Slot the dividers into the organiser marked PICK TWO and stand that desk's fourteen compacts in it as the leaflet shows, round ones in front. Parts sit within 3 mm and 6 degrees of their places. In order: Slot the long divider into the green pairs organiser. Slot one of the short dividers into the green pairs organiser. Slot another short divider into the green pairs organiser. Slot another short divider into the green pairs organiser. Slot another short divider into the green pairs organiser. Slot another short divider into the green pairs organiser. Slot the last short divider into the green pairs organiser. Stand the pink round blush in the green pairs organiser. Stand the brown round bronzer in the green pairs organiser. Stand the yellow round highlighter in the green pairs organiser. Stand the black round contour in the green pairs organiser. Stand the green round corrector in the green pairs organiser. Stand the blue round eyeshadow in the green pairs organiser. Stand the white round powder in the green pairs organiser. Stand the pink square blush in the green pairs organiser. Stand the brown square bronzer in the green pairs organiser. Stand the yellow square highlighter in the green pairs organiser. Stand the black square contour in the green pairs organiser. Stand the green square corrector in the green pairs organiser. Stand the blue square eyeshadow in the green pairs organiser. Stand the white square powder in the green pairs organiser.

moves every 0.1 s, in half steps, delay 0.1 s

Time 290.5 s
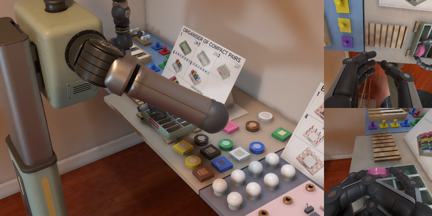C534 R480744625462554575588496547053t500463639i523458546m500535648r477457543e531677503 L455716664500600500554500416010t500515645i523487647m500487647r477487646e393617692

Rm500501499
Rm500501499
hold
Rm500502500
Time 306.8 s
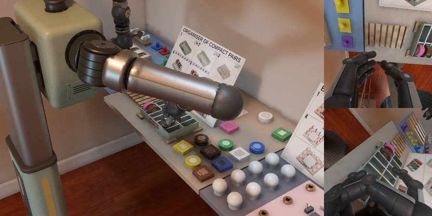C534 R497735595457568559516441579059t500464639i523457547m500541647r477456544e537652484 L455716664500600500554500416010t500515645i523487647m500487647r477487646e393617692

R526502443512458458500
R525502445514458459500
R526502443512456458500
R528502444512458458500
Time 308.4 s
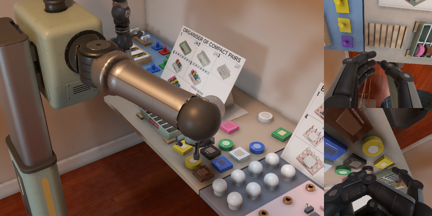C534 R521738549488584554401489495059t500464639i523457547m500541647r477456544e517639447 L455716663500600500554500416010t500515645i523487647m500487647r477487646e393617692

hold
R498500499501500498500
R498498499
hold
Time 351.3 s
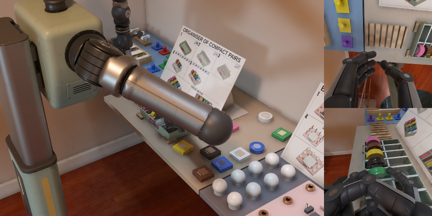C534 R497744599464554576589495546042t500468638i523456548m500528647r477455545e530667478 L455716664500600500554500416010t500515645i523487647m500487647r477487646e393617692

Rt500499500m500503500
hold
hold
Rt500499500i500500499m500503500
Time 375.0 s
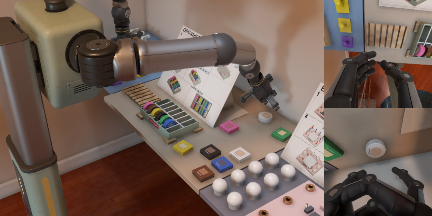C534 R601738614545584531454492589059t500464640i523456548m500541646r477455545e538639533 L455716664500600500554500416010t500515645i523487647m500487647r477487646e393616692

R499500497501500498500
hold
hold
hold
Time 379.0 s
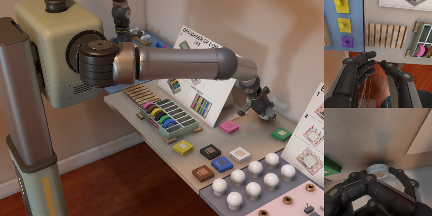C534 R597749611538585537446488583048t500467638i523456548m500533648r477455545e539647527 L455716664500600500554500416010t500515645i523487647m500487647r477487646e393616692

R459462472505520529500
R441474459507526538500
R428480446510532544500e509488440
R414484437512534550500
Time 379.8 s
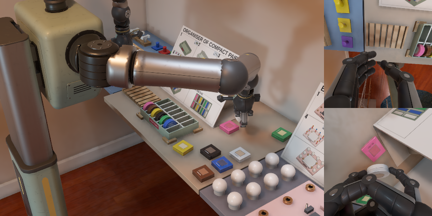C534 R567738592500591541503459591048t500467638i523456548m500533648r477455545e541643500 L455716664500600500554500416010t500515645i523487647m500487647r477487646e393616692

R390488469512536552500e484516431
R382488478512536552500
R375488486512536552500
R374488494512536552500
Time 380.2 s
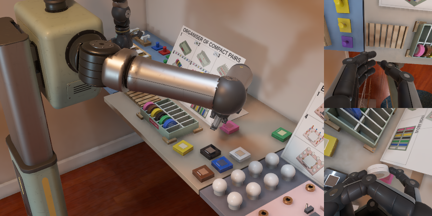C534 R542736586478583551544462581048t500467638i523456548m500533648r477455545e538647483 L455716664500600500554500416010t500515645i523487647m500487647r477487646e393616692

R373490496514536553500
R377492497513536551500e469530448
R392498496512534550500e470526453
R414504498512532545500e473528464
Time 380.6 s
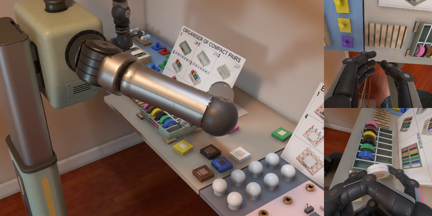C534 R515733585465567565576479562048t500467638i523456548m500533648r477455545e531654470 L455716663500600500554500416010t500515645i523487647m500487647r477487646e393616692

R449508499509522534500
R478508498506512520500
R494506499504506509500
R498504499502504504500
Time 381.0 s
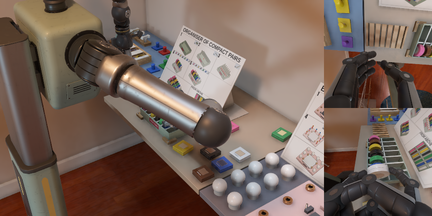C534 R506735585462556574587494549048t500467638i523456548m500533648r477455545e527658464 L455716664500600500554500416010t500515645i523487647m500487647r477487646e393616692

R498502499
R497500498502502501500
hold
R498500499
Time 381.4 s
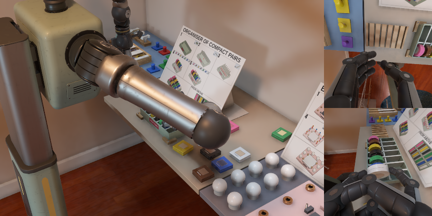C534 R506735585463554575588495547048t500467638i523456548m500533648r477455545e526659463 L455716664500600500554500416010t500515645i523487647m500487647r477487646e393616692

hold
R498500499499500502500
R498498499
hold
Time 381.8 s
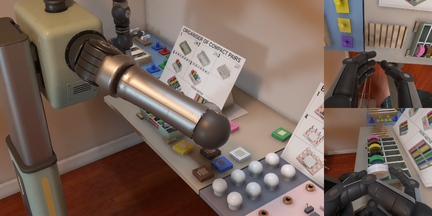C534 R506735585462554575588496547048t500467638i523456548m500533648r477455545e526659464 L455716664500600500554500416010t500515645i523487647m500487647r477487646e393616692

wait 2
R499502502t500503499m500493499
R499508502499502502500
R500514500
R500520500500502500500t500504499
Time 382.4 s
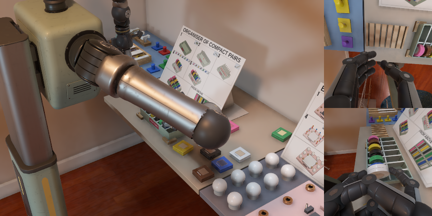C534 R506736585462554575588496547049t500466638i523456548m500533648r477455545e526659464 L455716664500600500554500416010t500515645i523487647m500487647r477487646e393616692

R497522501500502500500
R497522501
R498518499
R498514499
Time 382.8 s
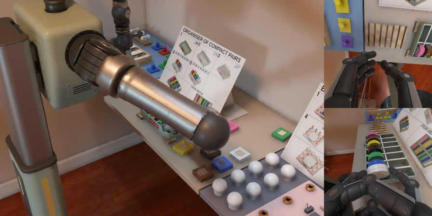C534 R506741586463554575589497546049t500466638i523456548m500533648r477455545e526662465 L455716664500600500554500416010t500515645i523487647m500487647r477487646e393616692

R497510498
R497506498
R498502499
hold
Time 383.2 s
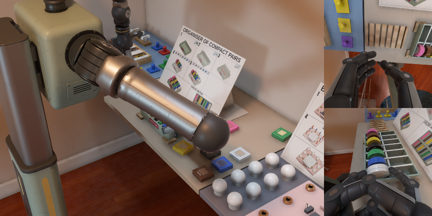C534 R505743586463554575589497546049t500466638i523456548m500533648r477455545e526663466 L455716664500600500554500416010t500515645i523487647m500487647r477487646e393616692

hold
Rt500498500m500503500
hold
Rm500503500
R498500499i500500499m500503500
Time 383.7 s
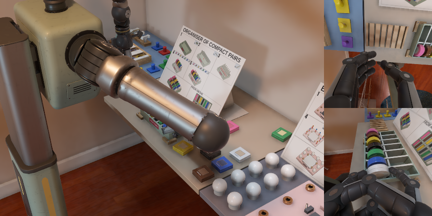C534 R505744586463554575589497546051t500465638i523456548m500535648r477455545e526663466 L455716664500600500554500416010t500515645i523487647m500487647r477487646e393616692

Ri500500499
Ri500501500m500501499
Ri500501500m500501499
Ri500501500
Ri500500499m500502500
Ri500500499m500502500
Rm500502500
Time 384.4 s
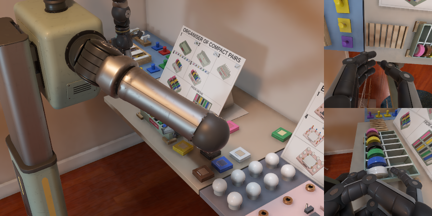C534 R505744586463554575589497546056t500465638i523456548m500539647r477455545e526663466 L455716664500600500554500416010t500515645i523487647m500487647r477487646e393616692

Rm500502500
hold
Rm500502500
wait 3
R498498499500498500500
R497498498501496498500
R496498500502494497500
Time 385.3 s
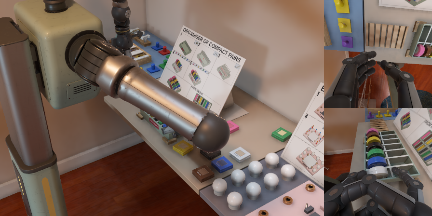C534 R505744586462554575588497547058t500465638i523456548m500541647r477455545e526663466 L455716664500600500554500416010t500515645i523487647m500487647r477487646e393616692

R496500500
R497500498501496498500
hold
hold
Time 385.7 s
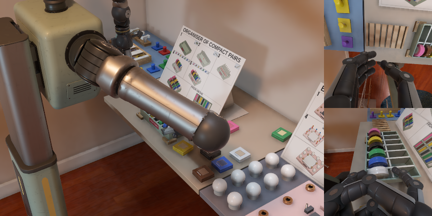C534 R505744586461554574587495550058t500465638i523456548m500541647r477455545e526663467 L455716664500600500554500416010t500515645i523487647m500487647r477487646e393616692

R497498501
hold
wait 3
Rt500506501m500490500
Rt500507501m500487500
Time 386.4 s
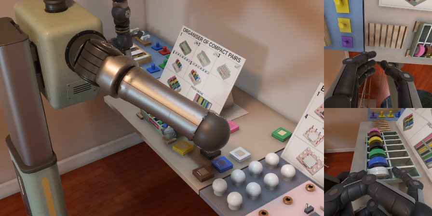C534 R505744586461554574587495550058t500465638i523456548m500541647r477455545e527663467 L455716664500600500554500416010t500515645i523487647m500487647r477487646e393616692

Rm500487500
hold
Rt500503499m500494499
Rt500505497m500491498
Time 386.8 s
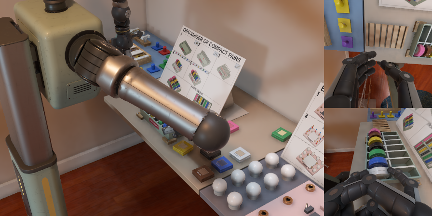C534 R505744586461554574587495550042t500470639i523456548m500530647r477455545e527663467 L455716664500600500554500416010t500515645i523487647m500487647r477487646e393616692

Rm500488497
Rm500485496
Rm500485496
Rm500485496
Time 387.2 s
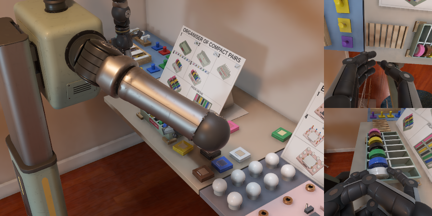C534 R505744586461554574587495550040t500470638i523456548m500528647r477455545e527663467 L455716664500600500554500416010t500515645i523487647m500487647r477487646e393616692

hold
hold
Rm500500501
R498498499
R503496499500506500500m500499500
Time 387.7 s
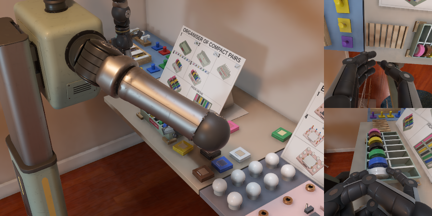C534 R505744586461554574587494550040t500469638i523456548m500527647r477455545e527663467 L455716664500600500554500416010t500515645i523487647m500487647r477487646e393616692

R508498503501512498500t500504499m500496499
R505500503500510500500
Rt500502499
hold
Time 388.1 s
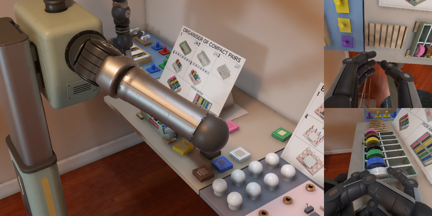C534 R506743586465554576589495545040t500472637i523456548m500529647r477455545e526664466 L455716663500600500554500416010t500515645i523487647m500487647r477487646e393616692

hold
Rt500492502m500505501
R499502497501500498500
hold
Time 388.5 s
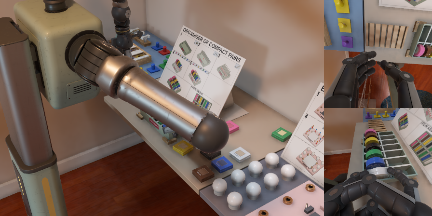C534 R506744586466554577590495544044t500469638i523456548m500531648r477455545e526664466 L455716664500600500554500416010t500515645i523487647m500487647r477487646e393616692

R498498499m500502499
Rt500500499m500502499
Rt500501499
Rm500503500
Rt500501499m500503500
hold
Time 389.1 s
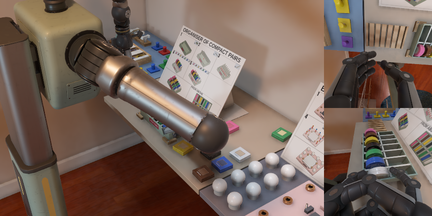C534 R506744586466554577590494544053t500466638i523456548m500536647r477455545e526664466 L455716664500600500554500416010t500515645i523487647m500487647r477487646e393616692

Rm500503499
hold
Rm500503499
R498496499t500498502m500503500
R498488499
R498476499t500498502
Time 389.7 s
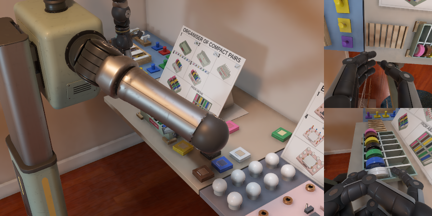C534 R506743586466554577590494544057t500465638i523456548m500540647r477455545e526664466 L455716664500600500554500416010t500515645i523487647m500487647r477487646e393616692

R499472497
R503476492t500500501
R505482489
R508484484
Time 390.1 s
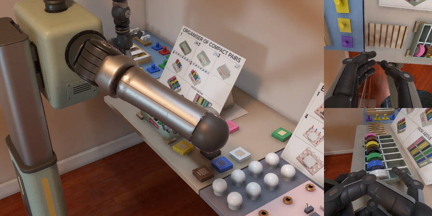C534 R507738585466554577590494544059t500464640i523456548m500541647r477455545e525661464 L455716664500600500554500416010t500515645i523487647m500487647r477487646e393616692

R511486479
R515488476
R512490481
R507494485
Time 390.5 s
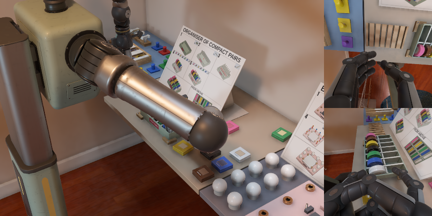C534 R510736581466554577590494544059t500464640i523456548m500541647r477455545e524658460 L455716663500600500554500416010t500515645i523487647m500487647r477487646e393616692

R503496492
R499498497
hold
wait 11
R498482499
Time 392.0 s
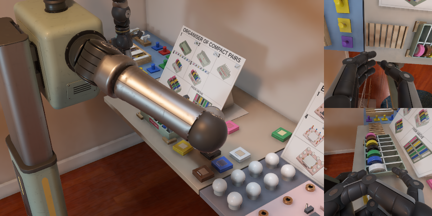C534 R510735580466554577590494544059t500464640i523456548m500541647r477455545e523657459 L455716663500600500554500416010t500515645i523487647m500487647r477487646e393616692

R498466499
R497462501
R497468501e503486499
R496480502e505488503
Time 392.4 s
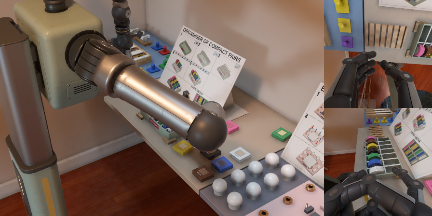C534 R510730580466554577590494544059t500464640i523456548m500541647r477455545e523655457 L455716663500600500554500416010t500515645i523487647m500487647r477487646e393616692

R498492503
R495498504
R494502506500498500500
R487518518500496500500
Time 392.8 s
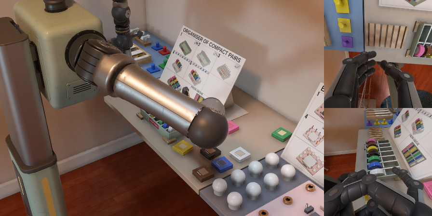C534 R510727581466554577590494544059t500464640i523456548m500541647r477455545e524653457 L455716664500600500554500416010t500515645i523487647m500487647r477487646e393616692

R480534528500496500500
R484546525500496500500
R487548518
R493530507
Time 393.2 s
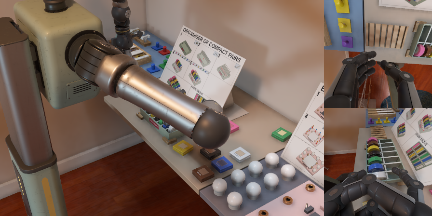C534 R507734585463554576588494547059t500464640i523456548m500541647r477455545e526659463 L455716664500600500554500416010t500515645i523487647m500487647r477487646e393616692

R496510500
hold
hold
R498504499
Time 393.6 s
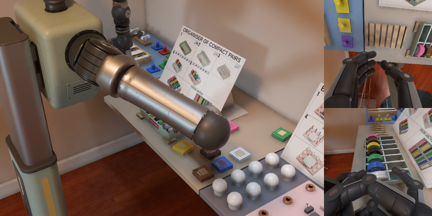C534 R506738586463554576588494547059t500464640i523456548m500541647r477455545e526661465 L455716663500600500554500416010t500515645i523487647m500487647r477487646e393616692

R500508500
R500514500
R498518499
R497516498
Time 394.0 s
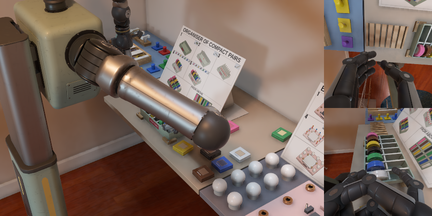C534 R506740587463554575588494547059t500464640i523456548m500541647r477455545e526662466 L455716664500600500554500416010t500515645i523487647m500487647r477487646e393616692

R498512499
R500508500
R498504499
R498502499
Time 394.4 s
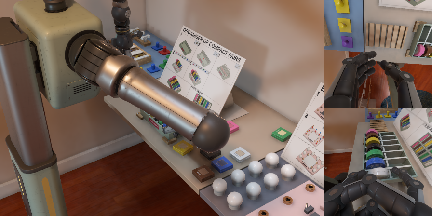C534 R506743587463554576588494547059t500464640i523456548m500541647r477455545e526664467 L455716663500600500554500416010t500515645i523487647m500487647r477487646e393616692

hold
hold
hold
Rt500508499m500488500
hold
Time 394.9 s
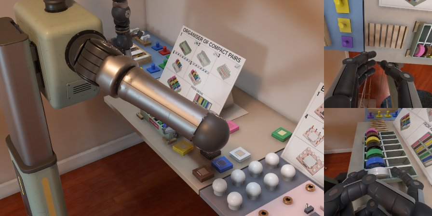C534 R506744587463554576588494547059t500464640i523456548m500541647r477455545e526664467 L455716664500600500554500416010t500515645i523487647m500487647r477487646e393616692

Rm500488500
Rm500493500
Rt500504497m500494500
Rm500490499
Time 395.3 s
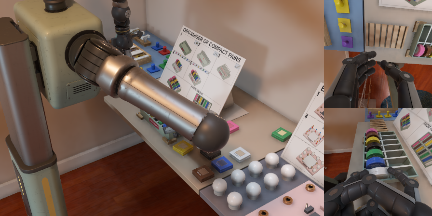C534 R506744587463554576588494547042t500470640i523456548m500530647r477455545e526664467 L455716664500600500554500416010t500515645i523487647m500487647r477487646e393616692

Rm500487498
Rm500485496
Rm500485496
hold
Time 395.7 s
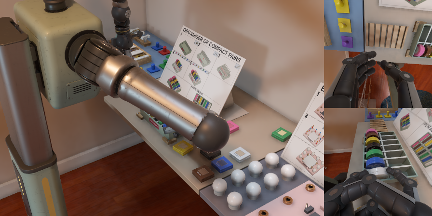C534 R506744587463554576588494547040t500469638i523456548m500527647r477455545e526664467 L455716664500600500554500416010t500515645i523487647m500487647r477487646e393616692

hold
R497498498m500501500
hold
R498498499500504500500m500500499
R498498499500510500500t500503499m500497499
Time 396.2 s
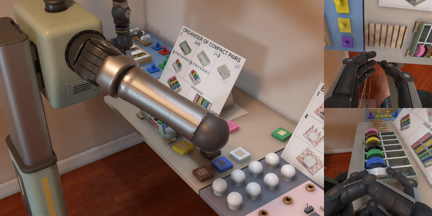C534 R506744586463554575588494547041t500470638i523456548m500528647r477455545e526664467 L455716664500600500554500416010t500515645i523487647m500487647r477487646e393616692

hold
R497500498
hold
hold
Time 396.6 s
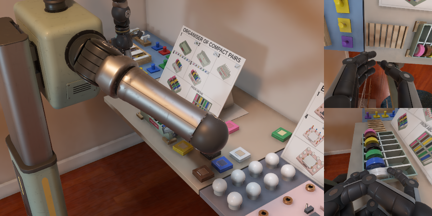C534 R506743586466554577590494543040t500471637i523456548m500529647r477455545e525664465 L455716663500600500554500416010t500515645i523487647m500487647r477487646e393616692

hold
Rt500492502m500505501
hold
hold
Rt500497500m500503500
